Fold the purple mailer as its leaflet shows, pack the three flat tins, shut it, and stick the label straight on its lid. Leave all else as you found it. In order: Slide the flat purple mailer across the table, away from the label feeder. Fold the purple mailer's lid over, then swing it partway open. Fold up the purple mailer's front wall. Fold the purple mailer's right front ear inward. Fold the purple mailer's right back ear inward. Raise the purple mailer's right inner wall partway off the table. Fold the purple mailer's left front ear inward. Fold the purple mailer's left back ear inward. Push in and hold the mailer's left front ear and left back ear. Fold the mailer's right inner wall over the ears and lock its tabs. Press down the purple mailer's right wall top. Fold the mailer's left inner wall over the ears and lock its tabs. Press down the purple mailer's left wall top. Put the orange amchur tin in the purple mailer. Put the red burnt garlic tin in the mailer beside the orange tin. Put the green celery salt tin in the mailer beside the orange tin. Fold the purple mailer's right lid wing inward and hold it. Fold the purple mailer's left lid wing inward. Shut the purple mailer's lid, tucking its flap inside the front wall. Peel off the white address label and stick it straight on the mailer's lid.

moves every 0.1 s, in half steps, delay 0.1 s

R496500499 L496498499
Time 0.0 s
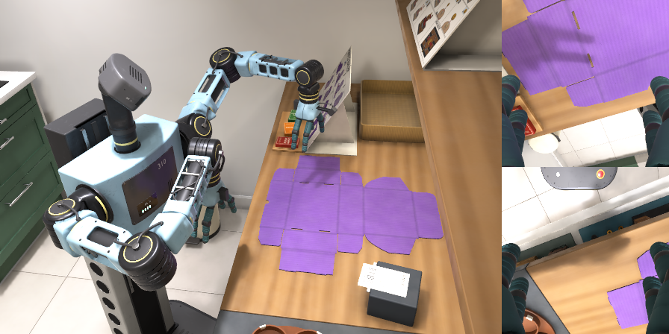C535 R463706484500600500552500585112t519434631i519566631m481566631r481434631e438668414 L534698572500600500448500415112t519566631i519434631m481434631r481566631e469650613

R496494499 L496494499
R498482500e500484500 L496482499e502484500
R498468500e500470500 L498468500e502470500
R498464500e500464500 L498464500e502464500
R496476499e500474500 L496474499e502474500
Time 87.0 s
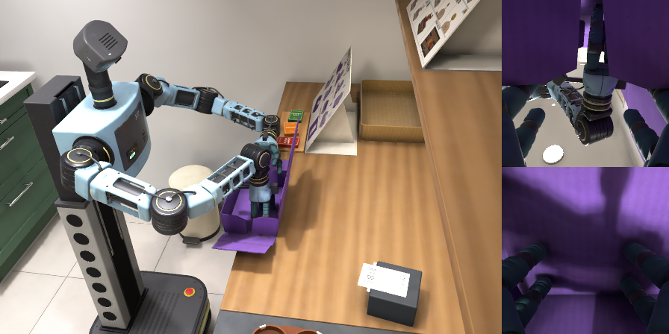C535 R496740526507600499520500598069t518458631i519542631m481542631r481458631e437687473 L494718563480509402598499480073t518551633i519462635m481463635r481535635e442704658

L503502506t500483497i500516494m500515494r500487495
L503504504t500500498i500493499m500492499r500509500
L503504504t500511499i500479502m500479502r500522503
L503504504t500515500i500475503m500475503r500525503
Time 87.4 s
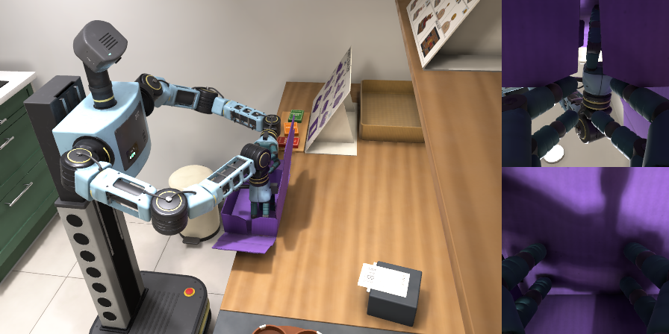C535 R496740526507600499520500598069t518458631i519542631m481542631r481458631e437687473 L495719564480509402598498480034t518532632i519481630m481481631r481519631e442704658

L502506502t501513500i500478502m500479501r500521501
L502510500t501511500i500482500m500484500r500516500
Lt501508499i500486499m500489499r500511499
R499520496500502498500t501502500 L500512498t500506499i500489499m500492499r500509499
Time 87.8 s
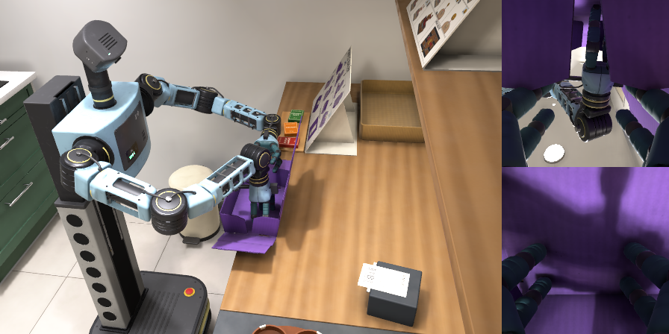C535 R496740526508600499520500598069t518458631i519542631m481542631r481458631e437687473 L495718565481509402598498480070t518546632i519460633m481457633r481543633e442704658

L500514498t500505499i500491499m500494499
L500516498i500492499m500495499r500505499
L500516498t501504500
L500516498i500493500m500497500r500503500
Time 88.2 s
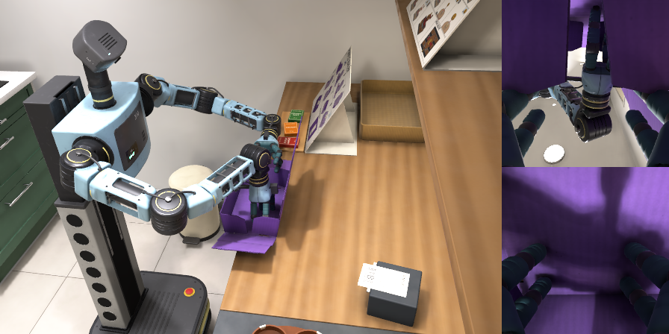C535 R496740526508600499520500598069t518458631i519542631m481542631r481458631e437687473 L495719565481509402598498480080t518550631i519454632m481450632r481550632e442704658

L500516498
Lm500498500r500502500
Li500495499
hold
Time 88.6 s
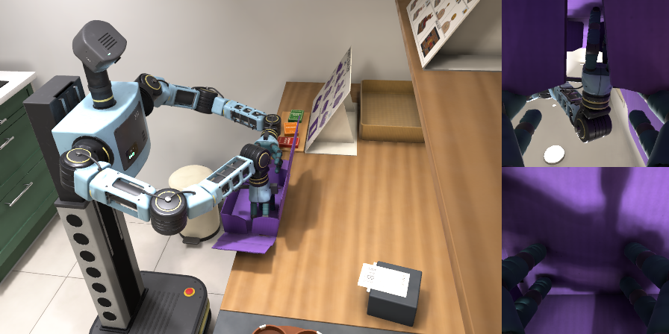C535 R496740526508600499520500598069t518458631i519542631m481542631r481458631e437687473 L495719565480509402598498480084t518552632i519451633m481448632r481552632e442704658

Ri500498502
Lm500499500
hold
R500514498t501502501
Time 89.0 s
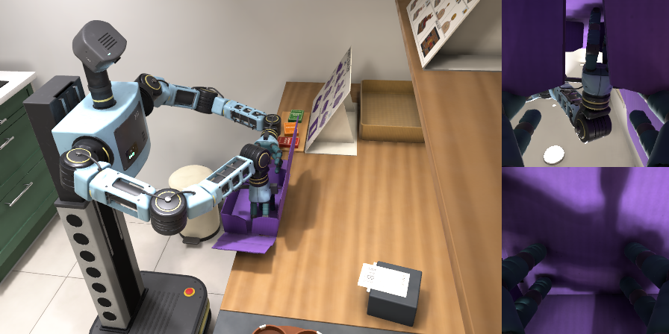C535 R496740526508600499520499598069t519458631i519542632m481542631r481458631e437688473 L495719565480510402598498480085t518552632i519451632m481447632r481553632e442704658

R497494496i500498501
R493468497
R489432496
R487398494t500499499i500500499
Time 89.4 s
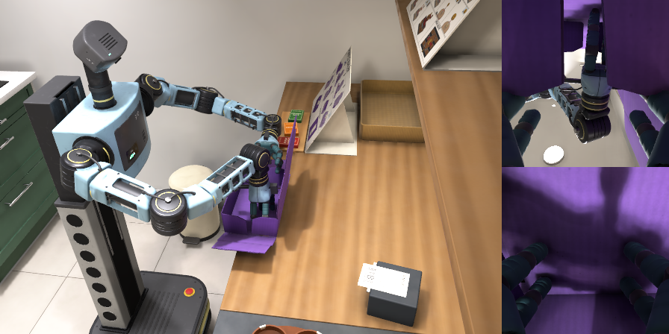C535 R496738525508600499521500598066t519460632i519541632m481542631r481458631e437686472 L496719565480510402598498480085t518551632i519451632m481447632r481553632e442704658

R482382493t499498499
R483382485502498500500
R476398456508498501500i500501499
R469420420514498501500
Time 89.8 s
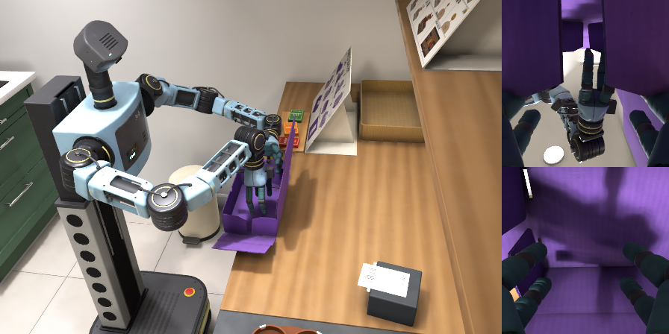C535 R493720524509600499520499598068t519458631i519542632m481542631r481458631e437679469 L496719565480510402598498480085t518552632i519451632m481447632r481553632e442704658

R463446385521498502500
R461466365525498504500
R459478355529498503500
R459482353529498505500
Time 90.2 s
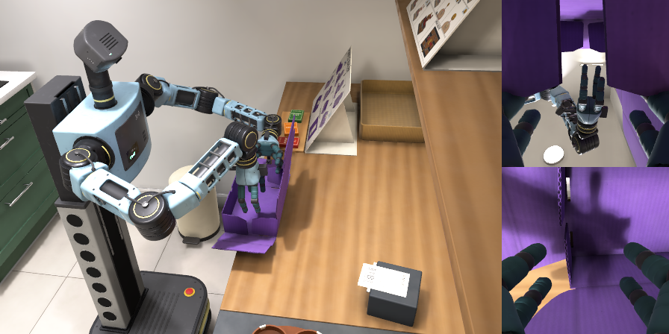C535 R487710504509599512519486597068t518458631i519542631m481542631r481458631e425679452 L496719565480510402598498480085t518552632i519450632m481447632r481553632e442704658

R460484351529498503500
R461486353529498503500
R461498355527500501500
R464512358527500501500
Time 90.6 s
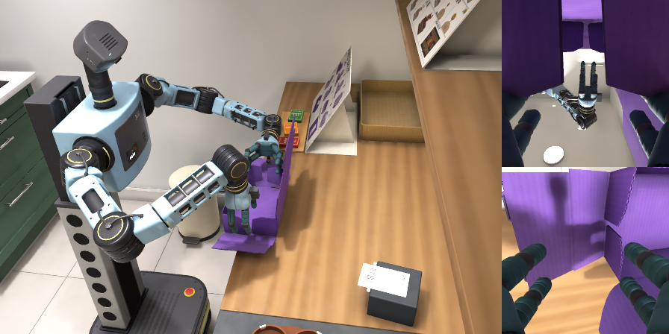C535 R481708484508596527518472594068t518458631i519542631m481542631r481458631e408679440 L496719565480510402598498480085t518552632i519450632m481447632r481553632e442704658

R467532366524500500500
R471550377520500498500
R477572398518500497500
R484582424514500497500
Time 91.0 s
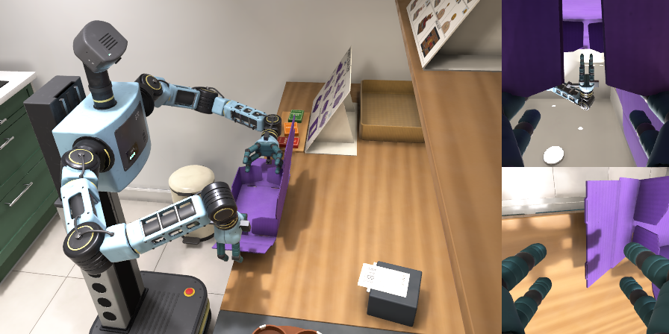C535 R476713463508591540518459590068t518458631i519542631m481542631r481458631e396680435 L495719565480510402598498480085t518552632i519450632m481447632r481553632e442704658

R492580455512500498500
R496566478
R499542494504500499500
hold
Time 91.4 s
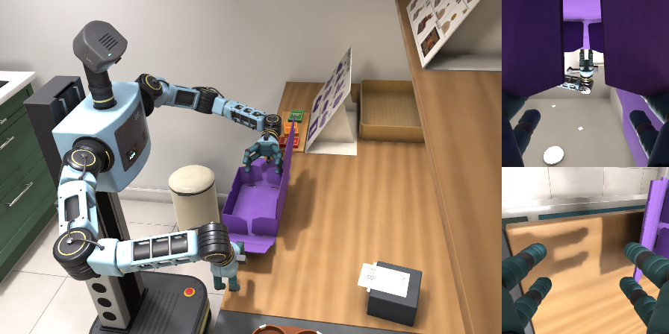C535 R475725455509588546517453587068t518458631i519542631m481542631r481458631e394683435 L495719565480510402598498480085t518552632i519450632m481447632r481553632e442704658

hold
hold
R501502504
R503512518
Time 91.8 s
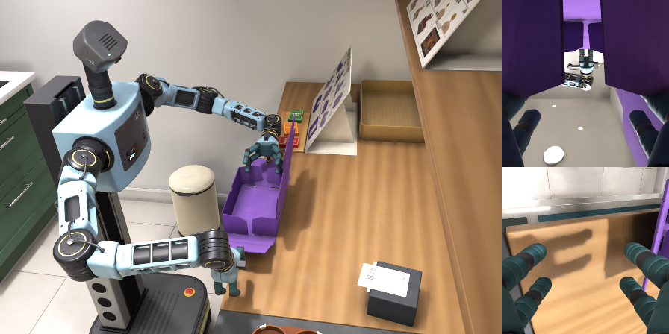C535 R475727455509588546517453586068t518458631i519542631m481542631r481458631e393683435 L495719565480510402598498480085t518552632i519450632m481447632r481553632e442704658

R506526533502500500500
R509536549504500499500
R510536557506500499500
R511512559512500498500e507504503
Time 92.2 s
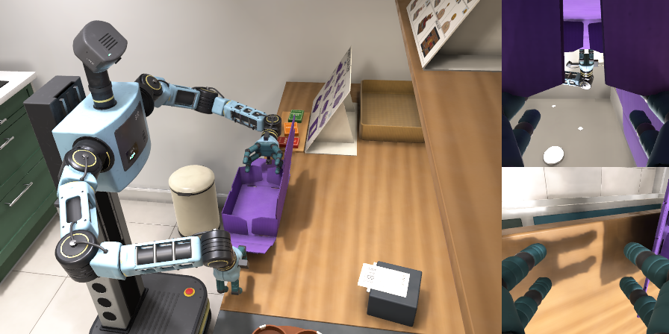C535 R476732462509587548517451586068t518458631i519542631m481542631r481458631e394685436 L495719565480510402598498480085t518552632i519450632m481447632r481553632e442704658

R511482559520500496500
R511458561525500493500
R512446563525500493500
R513442569520500496500
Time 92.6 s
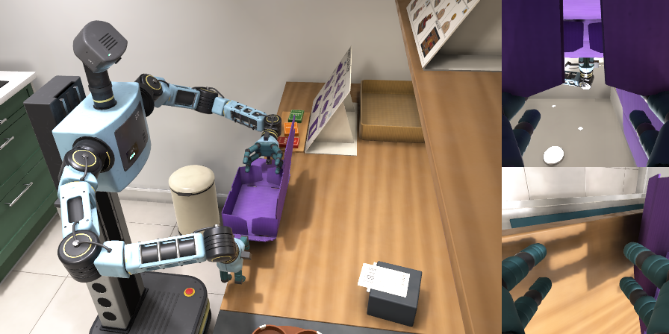C535 R478727471512581557516442580068t518458631i519542631m481542631r481458631e395685436 L495719565480510402598498480085t518552632i519450632m481447632r481553632e442704658

R514440577514500497500
R518442588502500500500
R520444596494500501500
R521454604484500503500
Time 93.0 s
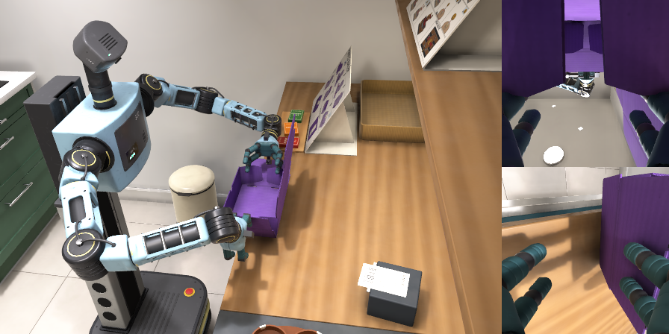C535 R480718484512579560516439578068t518458631i519542631m481542631r481458631e399685437 L495719565480510402598498480085t518552632i519450632m481447632r481553632e442704658

R521466606478500504500
R521484606474500505500
R521500602472500505500
R519520592470500505500i500501500m500501501
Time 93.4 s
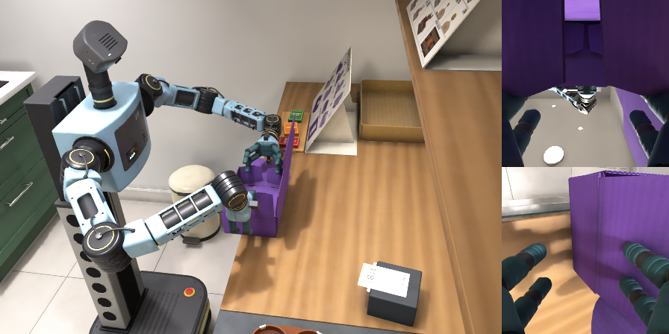C535 R484714501510587549517450585067t518458631i519541631m481541631r481458631e411684443 L495719565480510402598498480085t518552632i519450632m481447632r481553632e442704658

R517536580470500505500
R511552561465500507500i500503500
R508560541459500508500m500503500
R504564522453500509500i500501500
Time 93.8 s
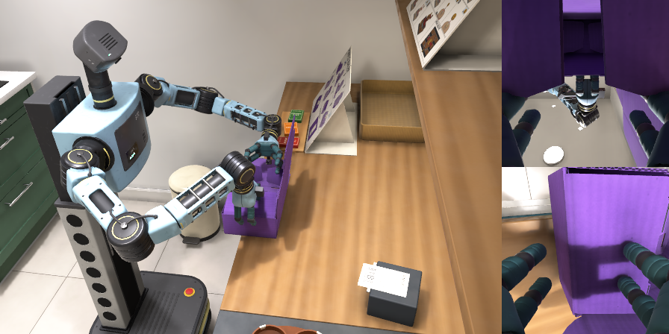C535 R486721511506594532519467593069t518458631i519543631m481541631r481458631e422684450 L495719565480510402598498480085t518552632i519450632m481447632r481553632e442704658

R502566510451500509500m500503500
R500562502453500509500
R500556498459500508500i500499500
R499538496470500505500
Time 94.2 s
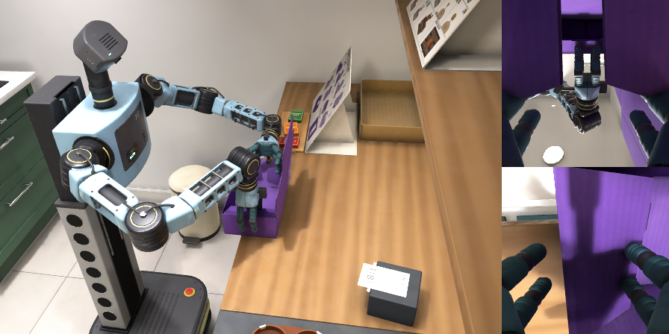C535 R486731512501600507520492598069t518458631i519543631m481544631r481458631e429684458 L495719565480510402598499480085t518552632i519450632m481447632r481553632e442704658

R499522496
hold
Rm500499500
Ri500499501
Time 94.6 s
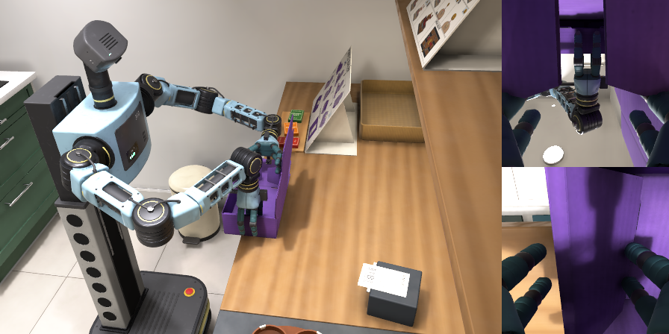C535 R486733512500600500520500598069t518458631i519543631m481544631r481458631e430684460 L495719565480510402598499480085t518552632i519450632m481447632r481553632e442704658

Rm500498500
R500504498t500505500m500501500r500505500
R500506498i500499500
R499510496t500505500i500501500r500505500
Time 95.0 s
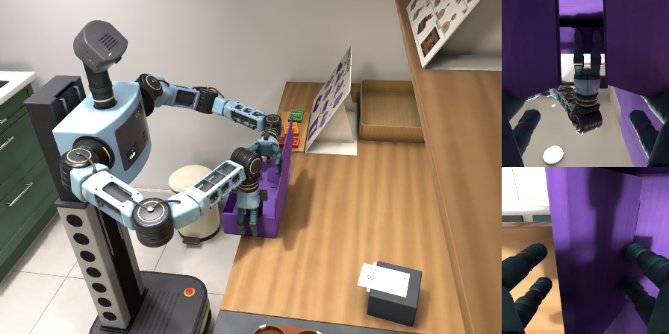C535 R486734512500600500520500598066t518461631i519543631m481544631r481461631e430684460 L495719565480510402598499480085t518552632i519450632m481447632r481553632e442704658

R499510496t500505500r500505500
R499510496t500505500r500505500
R499510496t500505500r500505500
R499508496t500505500r500505500
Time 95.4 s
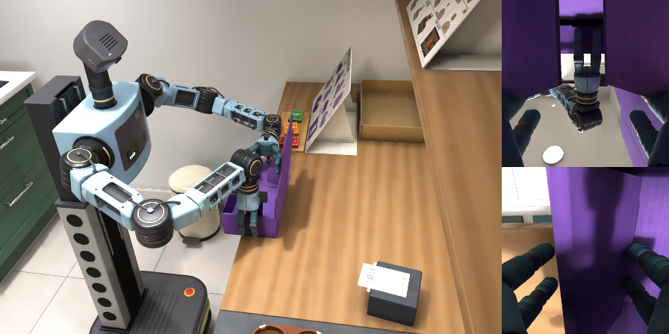C535 R486735511500600501520500598062t518467631i519545631m481545631r481466631e430684459 L495719565480510402598499480085t518552632i519450632m481447632r481553632e442704658

R499506494t500505500r500505500
R499504494t500505500r500505500
R499504492t500505500i500500499r500505500
R499502492t500505500i500500499r500505500
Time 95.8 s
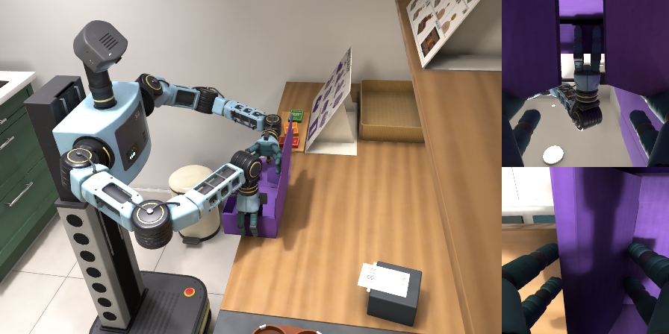C535 R486736511500600501520499598057t518472631i519545631m481546631r481471631e429685459 L495719565480510402598499480085t518552632i519450632m481447632r481553632e442704658

R499502492t500505500i500499500r500505500
R499502492t500505500i500499501m500500499r500505500
R499502492t500505500i500499501m500499500r500505500
R499500492t500505500m500499500r500505500
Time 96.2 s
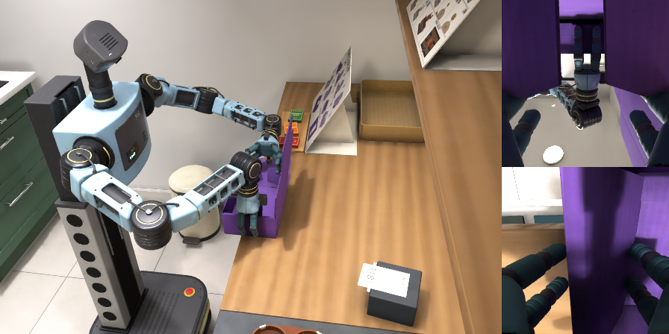C535 R485736510500600500520500598053t518478631i519547631m481547631r481476631e429685458 L495719565480510402598499480085t518552632i519450632m481447632r481553632e442704658

R499500492t500505500i500499500r500505500
R499500492t500505500i500499500r500505500
R499500492t500505500i500499500m500499500r500505500
R499498492t500505500i500499500r500505500
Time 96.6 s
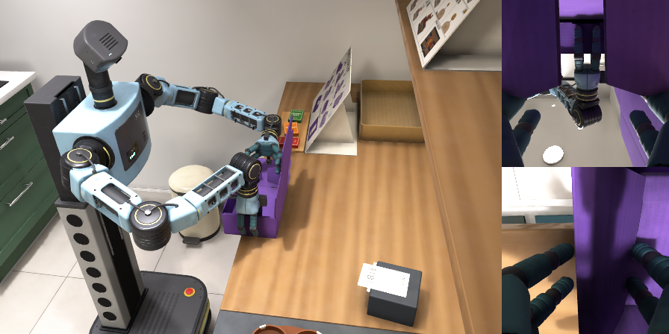C535 R485736509500600500520500598048t518484631i519548631m481548631r481482631e428685458 L495719565480510402598499480085t518552632i519450632m481447632r481553632e442704658

R499498492t500505500i500499500r500505500
R499498492t500505500r500505500
R499498492t500505500r500505500
R499500492t500505500r500505500
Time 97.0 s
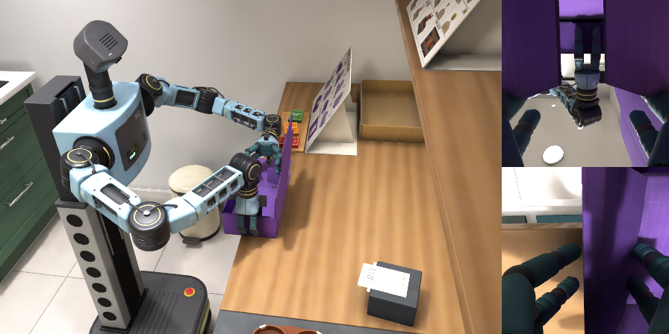C535 R485736508500600500520500598043t518490631i519549631m481549631r481487631e428684457 L495719565480510402598499480085t518552632i519450632m481447632r481553632e442704658

R499500492t500505500r500505500
R499500492t500504500r500505500
R499500492t500503500r500505500
Rt500502499i500494501m500494501r500503499
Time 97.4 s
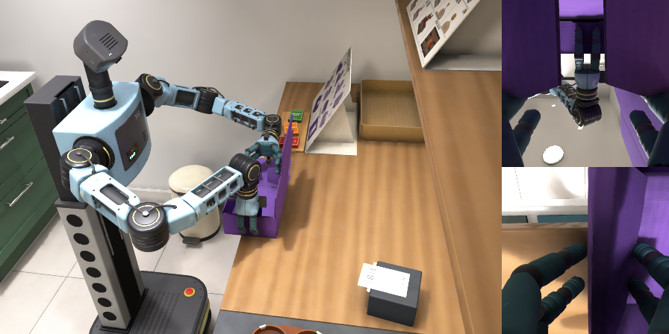C535 R485736507500600500520500598038t518495631i519549631m481549630r481493631e427684456 L495719565480510402598499480085t518552632i519450632m481447632r481553632e442704658

Rt500504498i500489501m500488501r500507497
Rt500505498i500488501m500487501r500507497
Rr500506497
Rt500504499i500492500m500492500r500505498
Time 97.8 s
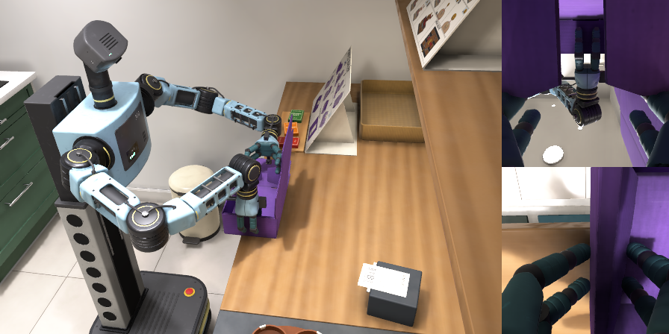C535 R485736507500600500520500598027t518499630i519542632m481541632r481498629e427684456 L496719565480510402598499480085t518552632i519450632m481447632r481553632e442704658

Rt500505498i500492499m500492499r500506497
Rt500506498i500491499m500491499r500507497
Rt500507497i500490499m500490499r500508496
R498500500t500507497i500490499m500489499r500509496
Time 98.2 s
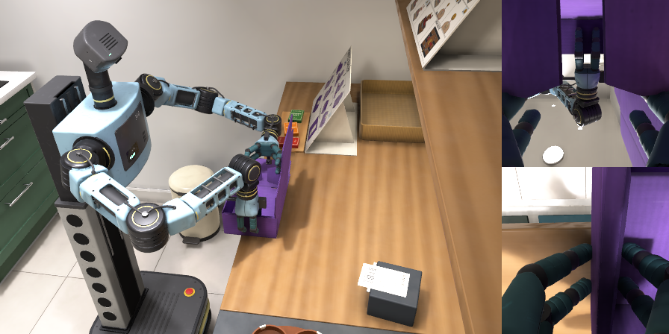C535 R485736506500600500520500598022t518500629i519539631m481539631r481500628e427684456 L496719565480510402598499480085t518552632i519450632m481447632r481553632e442704658

Rt500508496i500488499m500488499r500510495
Rt500508496i500487499m500486499r500511495
R500500500t500509495i500485498m500485498r500512494
Ri500484498m500484498r500513493
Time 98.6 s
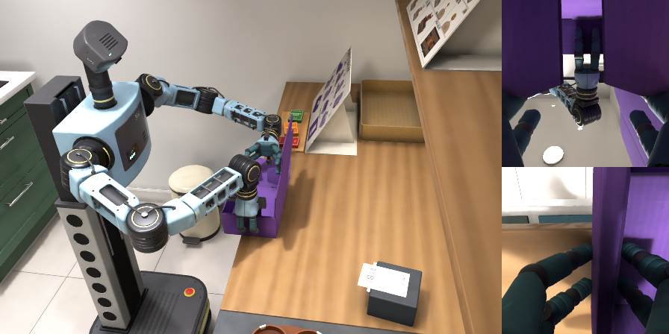C535 R485736506500600500520500598021t518501629i519538631m481538631r481501629e427684456 L496719565480510402598499480085t518552632i519450632m481447632r481553632e442704658

Rt500510494i500483497m500483497r500514491
Rt500511494i500482497m500481497
Ri500481497m500480497r500515491
Rt500512493i500480497m500479496r500516490
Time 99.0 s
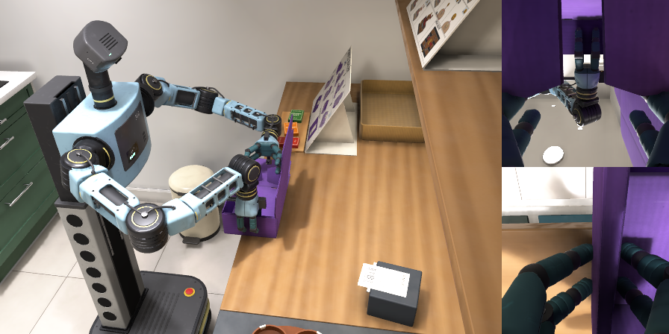C535 R485736506500600500520500598019t518502629i519537631m481536631r481502628e427684456 L496719565480510402598499480085t518552632i519450632m481447632r481553632e442704658

Rt500512493i500479497m500479496r500517489
Rt500513492i500480496m500479496r500518488
R498500502t500513492i500481496m500480496r500518488
R498500502t500513492i500482496r500519487
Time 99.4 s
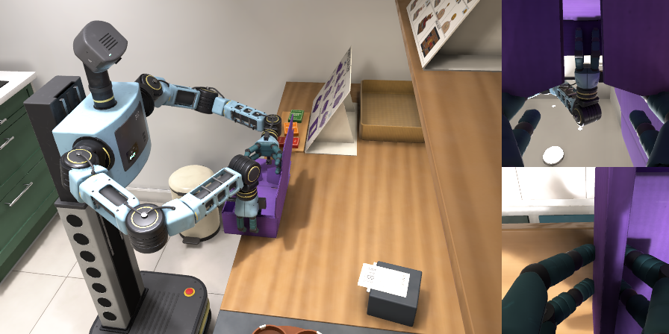C535 R485736505500600500520500598005t518505627i519527630m481526630r481506626e427684456 L496719564480510402598498480085t518552632i519450632m481447632r481553632e442704658

Rt500513492i500482494m500481494r500520487
Ri500481493m500480493r500521486
Rt500513492i500479493m500478493
Rt500514491i500478492m500477492r500522484
hold
Rt500507496i500489497m500489497r500511493
Rt500499500i500501500m500501500r500499500
Rt500497500i500502500m500502500r500497500
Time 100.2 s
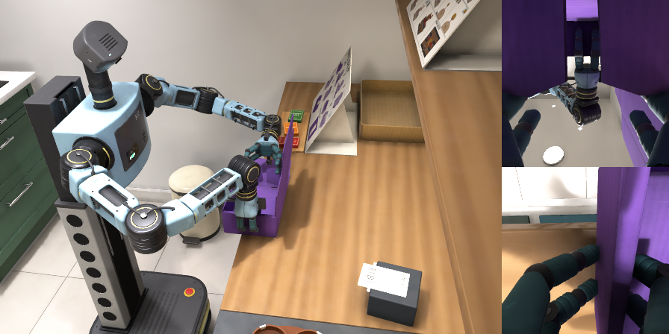C535 R484736505500600500520500598004t518506627i519527630m481527630r481507627e427684456 L495719564480510402598498480085t518552632i519450632m481447632r481553632e442704658

Rt500496500i500504500m500504500r500496500
Rt500481501i500512500m500512500r500480501
R500500502t500460501i500524501m500524501r500462501
Rt500455501i500528501m500528501r500454501
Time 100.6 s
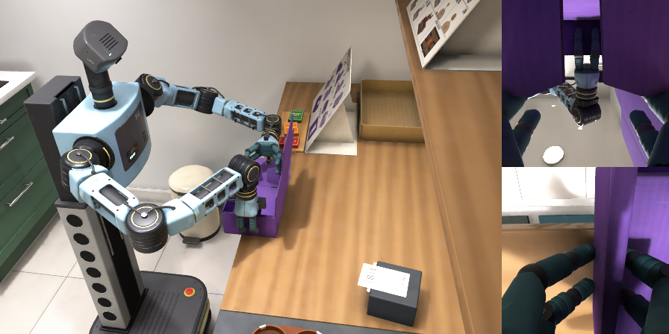C535 R485736506500600500520500598022t518495629i519533630m481533630r481496629e427684456 L496719565480510402598498480086t518552632i519450632m481447632r481553632e442704658

Rt500469501i500519500m500519500r500467501
Rt500487501i500507500m500507500r500483501
Rt500498501i500497500m500497500
Ri500492500m500492500
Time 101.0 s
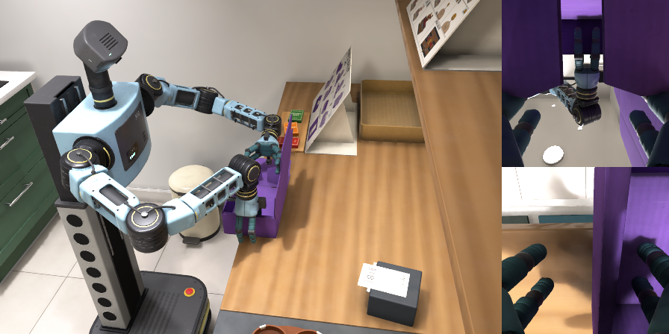C535 R485736506500600500520500598081t518457631i519554631m481554631r481458631e427684456 L495719565480510402598499480085t518552632i519450632m481447632r481553632e442704658

Ri500490500m500490500
Ri500491500m500491500
hold
hold
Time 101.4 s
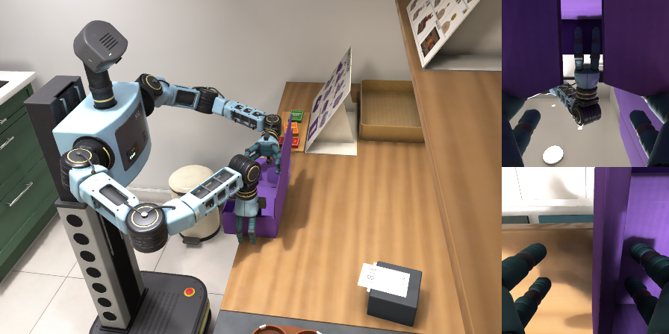C535 R485736506500600500520500598071t518458631i519545631m481545631r481458631e427684456 L495719565480510402598499480085t518552632i519450632m481447632r481553632e442704658

hold
R504496501496490491500
R507492503490480479500
R511490504487470472500
